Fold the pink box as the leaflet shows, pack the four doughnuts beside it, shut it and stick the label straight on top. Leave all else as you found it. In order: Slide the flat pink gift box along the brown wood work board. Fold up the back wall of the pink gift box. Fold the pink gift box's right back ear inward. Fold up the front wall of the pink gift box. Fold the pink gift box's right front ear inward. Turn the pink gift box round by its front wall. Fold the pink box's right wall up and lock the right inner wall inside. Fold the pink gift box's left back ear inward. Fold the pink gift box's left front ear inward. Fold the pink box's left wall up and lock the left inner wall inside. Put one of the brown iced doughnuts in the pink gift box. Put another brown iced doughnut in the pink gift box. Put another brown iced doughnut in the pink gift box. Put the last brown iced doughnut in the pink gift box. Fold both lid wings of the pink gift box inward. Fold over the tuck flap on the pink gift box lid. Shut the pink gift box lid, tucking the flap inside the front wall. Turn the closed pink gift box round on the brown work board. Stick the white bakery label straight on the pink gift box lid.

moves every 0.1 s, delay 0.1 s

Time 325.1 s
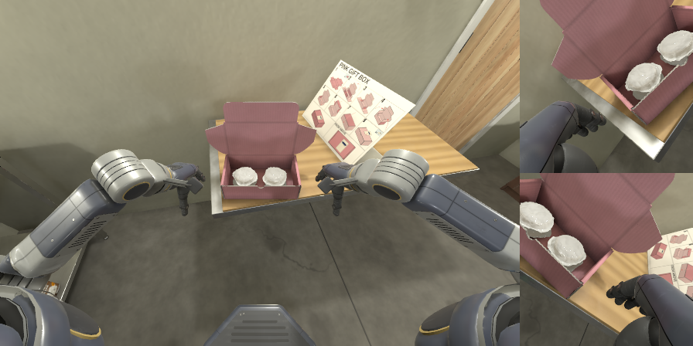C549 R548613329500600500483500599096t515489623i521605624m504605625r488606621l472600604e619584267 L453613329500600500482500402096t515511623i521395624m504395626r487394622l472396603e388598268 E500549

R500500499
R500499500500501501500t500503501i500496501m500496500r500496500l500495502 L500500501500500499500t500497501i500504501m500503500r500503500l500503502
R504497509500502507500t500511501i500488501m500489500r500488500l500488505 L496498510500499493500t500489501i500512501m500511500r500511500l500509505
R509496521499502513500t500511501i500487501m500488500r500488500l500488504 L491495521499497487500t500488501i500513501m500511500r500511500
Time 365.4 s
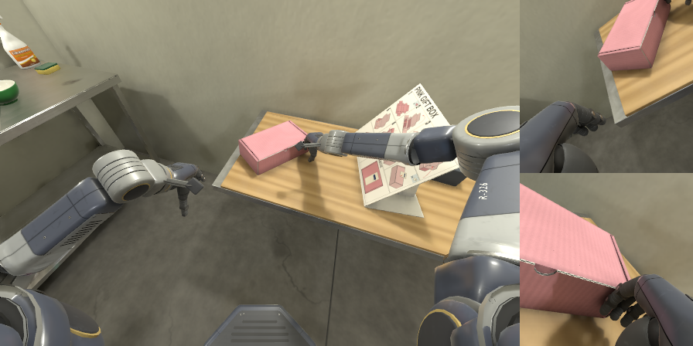C549 R550637398499598519492481598046t515517624i521576625m504579625r487577621l472579610e590550307 L453613329500600500482500402096t515512623i521394624m504394625r487393622l472396602e384592268 E500549

R500498520496498500500m500498500e491522506
R515499495e514511494
R519499486i500501500e521506490
R510498490e517514492
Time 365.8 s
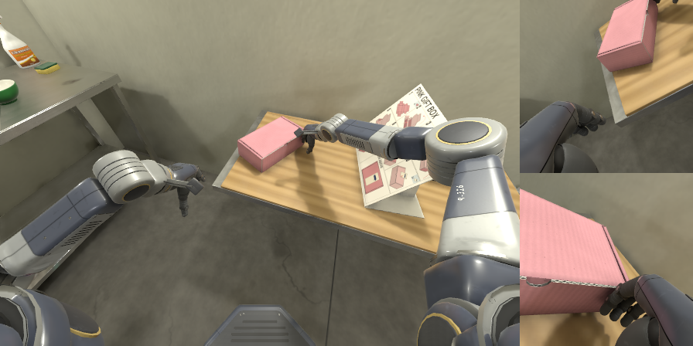C549 R551636406498599514490486599045t515517624i521576625m504577625r487577621l472579610e587556308 L453613329500600500482500402096t515512623i521394624m504394625r487393622l472396602e385592267 E500549

Re511524494
Re507528496
Re506528494
Re503527495
